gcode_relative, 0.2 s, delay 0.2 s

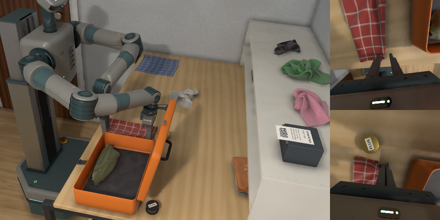R 638 -232 14, 0 0 -100, 0 -100 0, 2. L 412 -227 33, -1 10 -99, 1 -99 -10, 33. Base. Camera 884 -1458 1068, -12 81 -57, 98 19 6

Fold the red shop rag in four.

T1 G91 G1 X0.0 Y0.0 Z0.0 A0.0 B0.0 C0.0 S0.0
T2 G91 G1 X6.0 Y0.3 Z-2.3
